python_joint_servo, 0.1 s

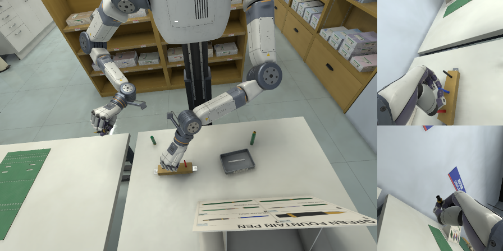R joints -31 50 -20 119 -70 -66 103, 408 -405 199, 65 -45 -61, 61 -17 78, 0, tips 35 65 104, 20 42 64, 6 40 64, -10 38 59, -22 37 55. L joints 39 6 -76 76 27 -48 21, 486 -131 62, 0 0 -100, -64 77 0, 0, tips 17 -35 106, 19 -54 108, 6 -43 74, -10 -40 65, -21 -39 59. Torso joints 908. Base. Camera 863 4 755, -64 -7 -76, 2 99 -11
right.servo_j([-0.542, 0.879, -0.351, 2.079, -1.227, -1.154, 1.797])
right.gripper.move(0.000)
right.move_thumb(0.035, 0.065, 0.104)
right.move_index(0.020, 0.042, 0.064)
right.move_middle(0.006, 0.040, 0.064)
right.move_ring(-0.010, 0.038, 0.059)
right.move_little(-0.022, 0.037, 0.055)
left.servo_j([0.687, 0.109, -1.321, 1.324, 0.474, -0.837, 0.364])
left.gripper.move(0.000)
left.move_thumb(0.017, -0.035, 0.106)
left.move_index(0.019, -0.054, 0.108)
left.move_middle(0.006, -0.043, 0.074)
left.move_ring(-0.010, -0.040, 0.065)
left.move_little(-0.021, -0.039, 0.059)
torso.move(0.908)
base.move(0.000, 0.000, 0.000)

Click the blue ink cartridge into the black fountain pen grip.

right.servo_j([-0.543, 0.881, -0.349, 2.083, -1.225, -1.155, 1.794])
right.move_thumb(0.030, 0.081, 0.083)
right.move_index(0.020, 0.042, 0.063)
left.servo_j([0.707, 0.120, -1.330, 1.357, 0.484, -0.861, 0.383])
left.move_thumb(0.018, -0.041, 0.103)
left.move_index(0.020, -0.048, 0.104)
left.move_middle(0.006, -0.043, 0.071)
left.move_ring(-0.010, -0.040, 0.063)
left.move_little(-0.020, -0.039, 0.056)
torso.move(0.907)
